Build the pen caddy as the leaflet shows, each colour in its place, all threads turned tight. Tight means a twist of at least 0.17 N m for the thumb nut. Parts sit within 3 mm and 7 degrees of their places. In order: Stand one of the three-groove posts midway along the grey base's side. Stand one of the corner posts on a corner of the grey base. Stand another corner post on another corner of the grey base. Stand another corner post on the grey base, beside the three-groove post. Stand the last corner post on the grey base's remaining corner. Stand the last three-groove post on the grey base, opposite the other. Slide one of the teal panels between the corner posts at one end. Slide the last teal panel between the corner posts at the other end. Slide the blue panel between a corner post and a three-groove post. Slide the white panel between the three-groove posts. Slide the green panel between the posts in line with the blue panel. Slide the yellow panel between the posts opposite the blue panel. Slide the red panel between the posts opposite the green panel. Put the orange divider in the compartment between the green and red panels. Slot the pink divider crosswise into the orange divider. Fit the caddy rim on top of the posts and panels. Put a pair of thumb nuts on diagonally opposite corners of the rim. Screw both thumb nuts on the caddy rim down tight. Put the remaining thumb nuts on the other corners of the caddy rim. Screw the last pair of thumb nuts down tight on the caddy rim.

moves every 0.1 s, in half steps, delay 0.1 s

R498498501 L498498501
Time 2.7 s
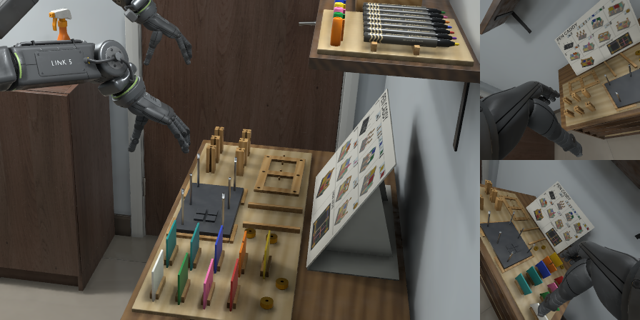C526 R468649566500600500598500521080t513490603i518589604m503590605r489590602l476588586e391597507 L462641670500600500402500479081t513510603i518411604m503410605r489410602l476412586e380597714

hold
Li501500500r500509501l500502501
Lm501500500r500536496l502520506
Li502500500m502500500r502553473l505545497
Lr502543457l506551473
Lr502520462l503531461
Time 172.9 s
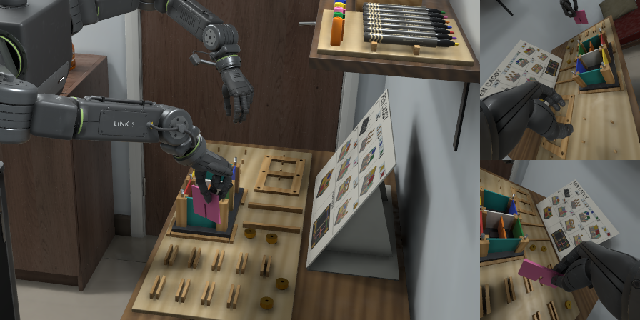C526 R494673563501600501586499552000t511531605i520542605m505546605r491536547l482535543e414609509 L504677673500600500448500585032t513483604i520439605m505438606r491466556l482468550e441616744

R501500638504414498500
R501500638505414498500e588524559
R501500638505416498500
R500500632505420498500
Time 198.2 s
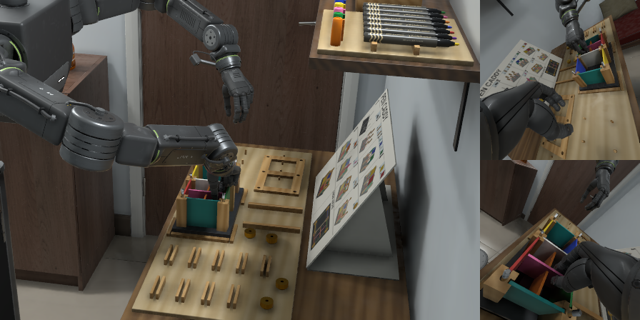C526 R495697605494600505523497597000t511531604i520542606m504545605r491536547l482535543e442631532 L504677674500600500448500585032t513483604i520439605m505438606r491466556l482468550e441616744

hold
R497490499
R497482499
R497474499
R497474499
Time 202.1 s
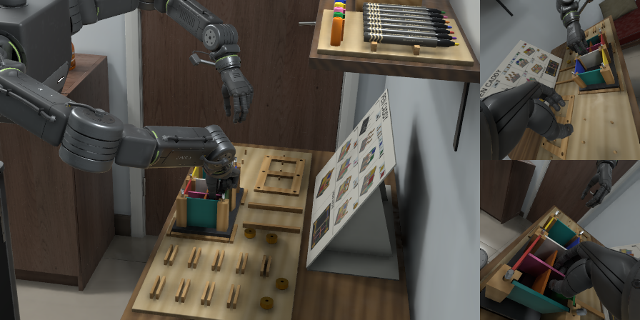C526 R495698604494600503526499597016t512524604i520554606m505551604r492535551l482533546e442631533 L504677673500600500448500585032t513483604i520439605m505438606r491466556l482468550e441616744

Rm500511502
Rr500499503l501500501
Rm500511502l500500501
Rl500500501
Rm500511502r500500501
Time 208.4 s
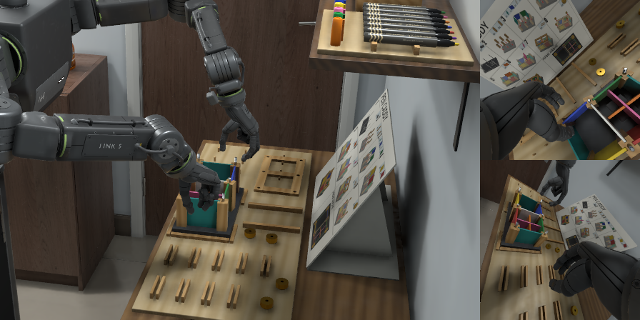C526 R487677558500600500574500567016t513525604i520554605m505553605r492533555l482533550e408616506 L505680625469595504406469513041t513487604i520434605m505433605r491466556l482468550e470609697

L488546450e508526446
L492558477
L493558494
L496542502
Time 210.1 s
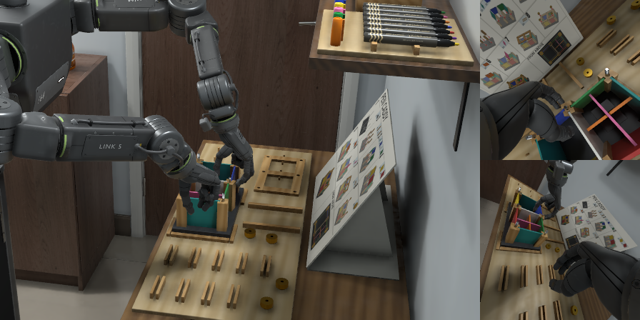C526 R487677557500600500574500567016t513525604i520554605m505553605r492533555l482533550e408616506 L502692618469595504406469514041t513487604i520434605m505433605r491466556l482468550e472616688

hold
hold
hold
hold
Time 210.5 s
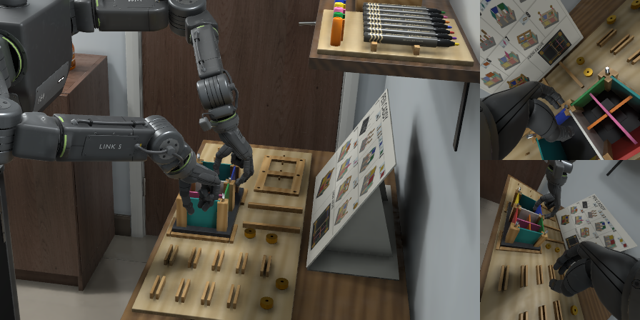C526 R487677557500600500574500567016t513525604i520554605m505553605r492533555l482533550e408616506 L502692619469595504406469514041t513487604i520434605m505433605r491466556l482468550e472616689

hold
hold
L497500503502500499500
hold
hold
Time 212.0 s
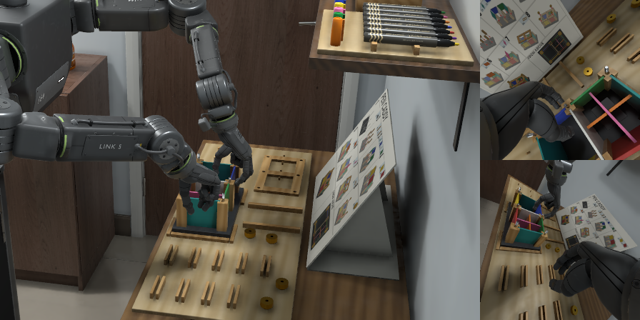C526 R487677557500600500574500567016t513525604i520554605m505553605r492533555l482533550e408616506 L502691619470595505406469514041t513487604i520434605m505433605r491466556l482468550e472615689

L506448499
L503442501
L499448503e497472503
L499464503e498480501
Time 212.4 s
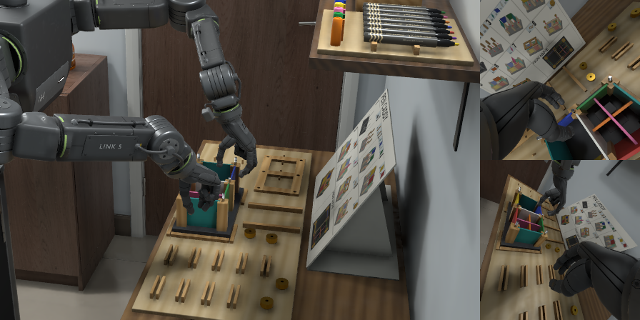C526 R487677557500600500574500567016t513525604i520554605m505553605r492533555l482533550e408616506 L503685618470595504406470514041t513487604i520434605m505433605r491466556l482468550e472612690

Le499488498
L499492503
hold
hold
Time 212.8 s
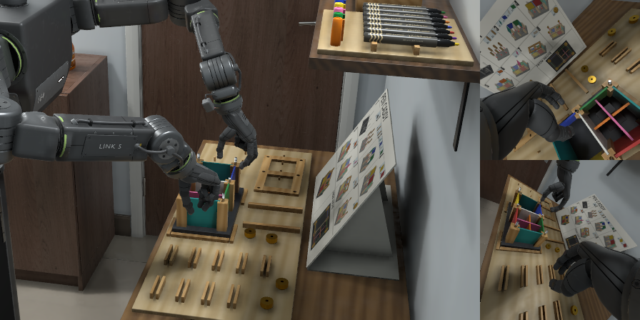C526 R487677557500600500574500567016t513525604i520554605m505553605r492533555l482533550e408616506 L504680618470595504406470514041t513487604i520434605m505433605r491466556l482468550e472610690

hold
L512500526497522497500t500498500m500501500
L526500552492544493500t500492499i500503500m500504499r500500499
L540502579489566490500t500498500i500502500m500503500r501500500
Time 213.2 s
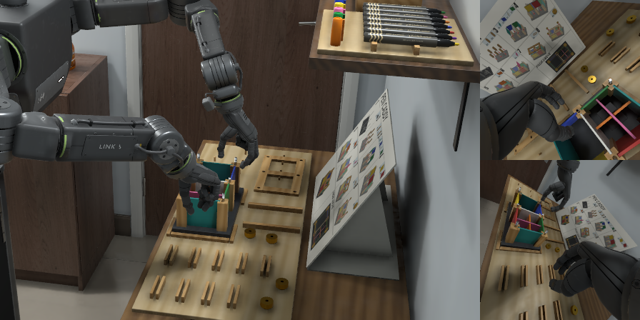C526 R487677557500600500574500567016t513525604i520554605m505553605r492533555l482533550e408616506 L505680620471595505407470520040t513486604i520434605m505434605r491466555l482468550e472610691

L547502593487578486500t500495500i500503500m500503500
L550504600486584484500t501489498i499506499m500506499r500500498l501499498e475526595
L552504601485586482500t500502500i500501500m500501500r499500500l501500500
L554504601485588482500m500499500
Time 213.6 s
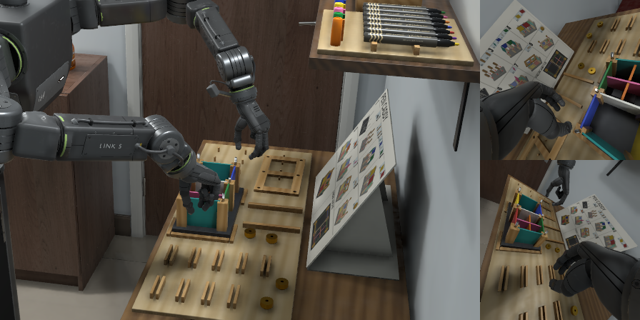C526 R487677558500600500574500567016t513525604i520554605m505553605r492533555l482533550e408616506 L513681634480598509422479560025t513477603i520439605m505440605r492466554l482467549e468613707

L554504601485588482500r500500501
L552506601485588482500l500500501
L551510598485588482500m500499500
L545518589485590482500
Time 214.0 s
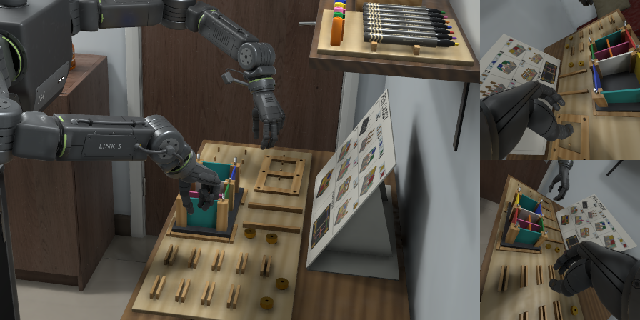C526 R487677557500600500574500567016t513525604i520554605m505553605r492533555l482533550e408616506 L522682651493599507459490591034t512484604i520437605m505437605r492466555l482468550e464620718

L538530579485586482500
L532554567489568485500
L527574556493544490500
L517584538
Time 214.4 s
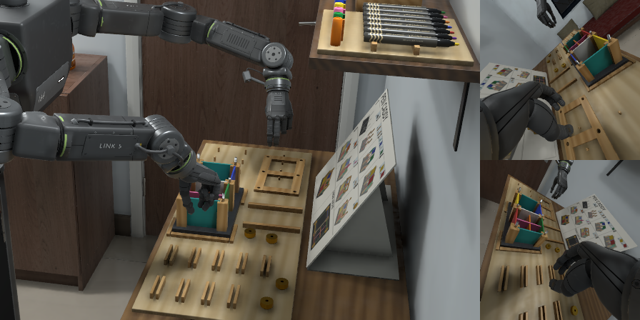C526 R487677558500600500574500567016t513525604i520554605m505553605r492533555l482533550e408616506 L529688663503600501501499600035t512485604i520437605m505437605r492466555l482467550e464630716

L508578523e510540458
L502554510e506520471
Le505508482
hold
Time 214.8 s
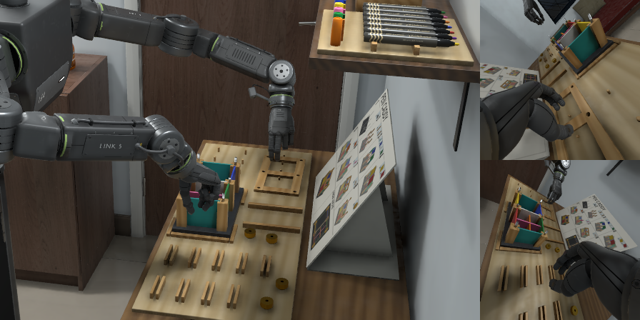C526 R487677558500600500574500567016t513525604i520554605m505553605r492533555l482533550e408616506 L531700667505600500507500600035t512485604i520437605m505437605r492466555l482467550e465637710

hold
hold
L496524502500502500500
L496548502
L496566500
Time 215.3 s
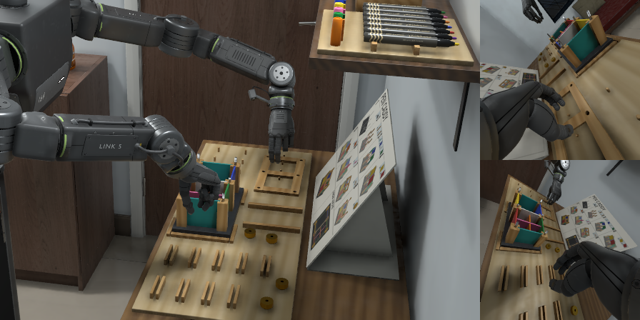C526 R487677557500600500574500567016t513525604i520554605m505553605r492533555l482533550e408616506 L532701667505600500507500600035t512485604i520437605m505437605r492466555l482467550e465637709

L496566500499500498500t500498500i500502500m500502500
L496548500t500492500i500508500m500508500
Lt500495500i500504500m500504500
Lt501494499i500503499m500503499r500500499l500500499
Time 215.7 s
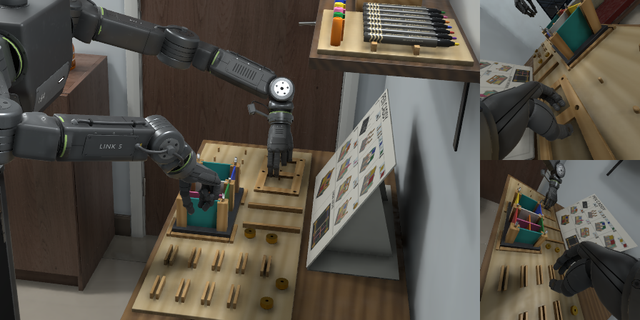C526 R487677557500600500574500567016t513525604i520554605m505553605r492533555l482533550e408616506 L531712667505600499508500600030t513482604i520440605m505440605r492466555l482467550e465643704

Lt501487497i499506499m500505498r500500498l500500498
Lt502480494i499510498m499509497r500500497l501500498
Ll501500498
Li499510498m499510497r500500498l501500498
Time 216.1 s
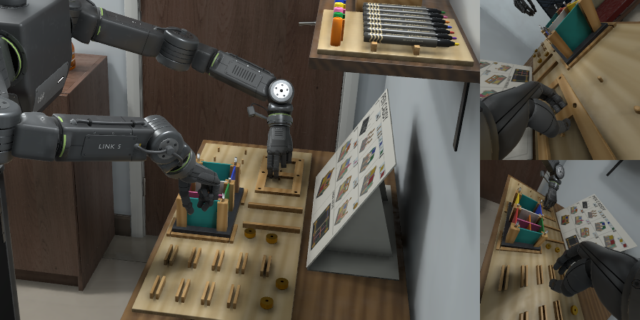C526 R487677557500600500574500567016t513525604i520554605m505553605r492533555l482533550e408616506 L531712666506600499508501600018t513474603i520443605m505443604r492466553l482467548e465644703

Li499511497m500511496r500500498
Lr500500498l500500498
Lt501485495r500500498
hold
Lr500500498l500499498
L498490505
L498464505
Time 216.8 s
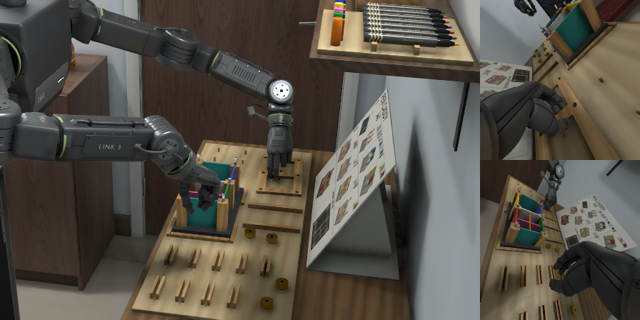C526 R487677557500600500574500567016t513525604i520554605m505553605r492533555l482533550e408616506 L531712666505600499508501600017t513474603i520444605m506444604r492466550l482467545e465644703

L498426505r500499499l500499499
L496390502e502440548
L492368497t501485495i499508498m499507498
L484360490i499503500m500503500r499499499l500499499
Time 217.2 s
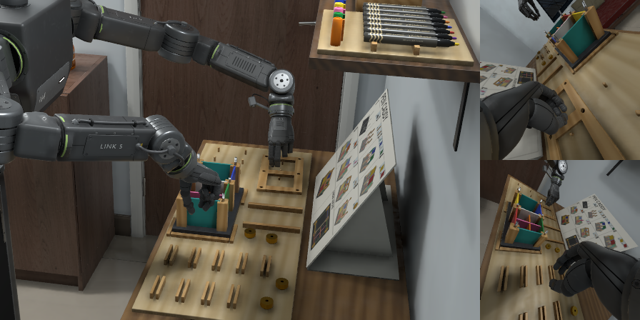C526 R487677558500600500574500567016t513525604i520554605m505553605r492533555l482533550e408616506 L532703667506600500508500600000t514462600i519452602m505453601r492466548l482466543e465639709

L470382472t499513505i501494503m500495504r500501507l500502507
L469424470i501496502r500501506l500502505
Lt499511504
Lr500500502l501500501
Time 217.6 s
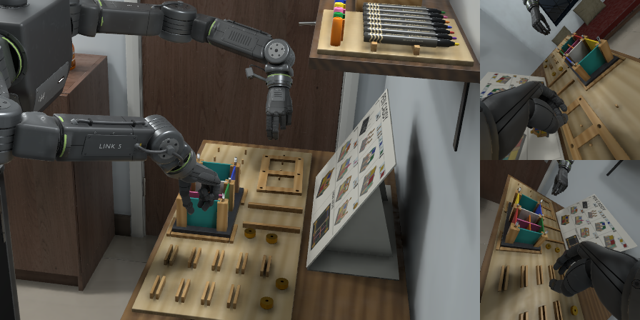C526 R487677557500600500574500567016t513525604i520554605m505553605r492533555l482533550e408616506 L528684664506600500508500600007t513469603i520449605m505450604r492467553l482467548e464629717

Lr500500502l501500501
hold
Lt500501500i500499500m500499500l500500501
L501514506t500507500i500493500m500493500l500500501
L506538513497502499500t500510500i500490500m500490500
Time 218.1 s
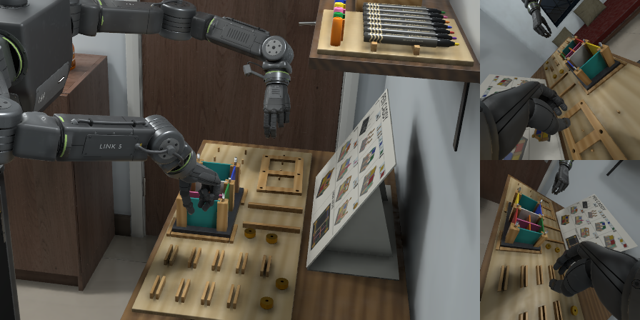C526 R487677558500600500574500567016t513525604i520554605m505553605r492533555l482533550e408616506 L527682662506600499508500600012t513473604i520448605m505448605r492466555l482467549e463628717

L511564519494504501500
L514582522492504501500t500505500
L515582524494504501500
L512574521496504500500
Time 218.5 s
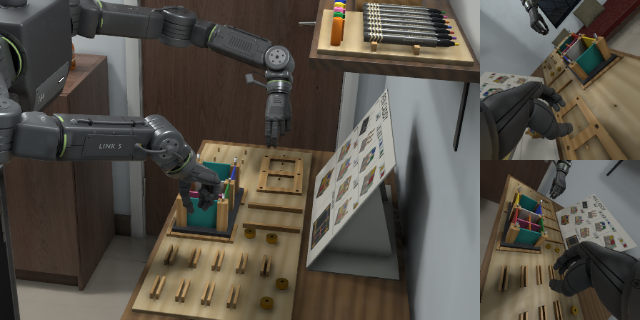C526 R487677557500600500574500567016t513525604i520554605m505553605r492533555l482533550e408616506 L529691665505600497509503600031t513482604i520439605m505439605r492466555l482467550e464634714

L507552516496502500500
hold
hold
hold
